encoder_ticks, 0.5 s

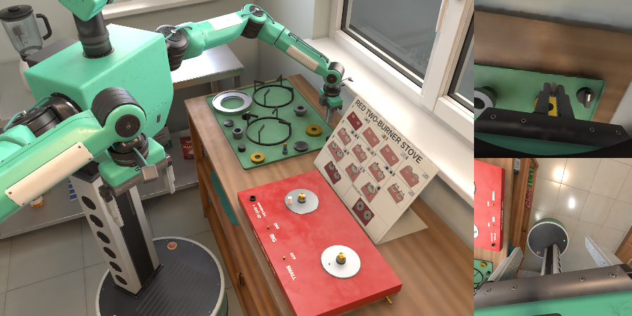R joints 117 65 -88 123 -64 106 -101, 422 -299 482, -1 0 -100, -30 -95 0, 110. L joints 62 78 -92 72 94 -61 38, 479 701 58, -1 0 -100, 71 -70 0, 12. Torso joints 755. Base. Camera 876 -676 1055, -40 65 -65, 87 49 -6
3384,2788,1050,3448,1314,3252,903,110,2755,2939,1006,2865,3116,1355,2480,12,755,0,0,2048

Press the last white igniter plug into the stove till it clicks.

3384,2788,1050,3447,1314,3252,903,110,2805,2994,1050,2993,3068,1263,2564,0,755,0,0,2048
